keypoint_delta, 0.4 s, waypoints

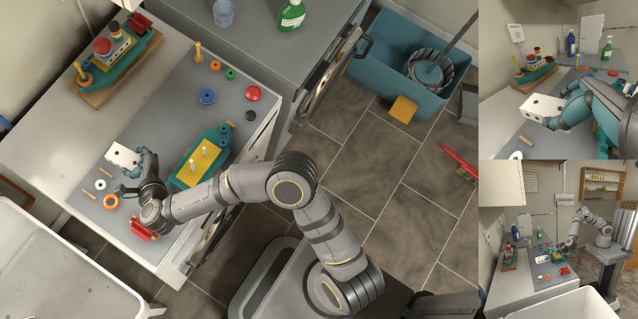R -212 1151 372, -68 65 34, 45 0 89, 27, tips 13 12 105, 12 65 105, 5 38 53. Base. Camera 1264, 4 95 31, 100 -5 0

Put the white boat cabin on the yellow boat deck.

R553441557504498411455498390t501517497i503483497m500500501
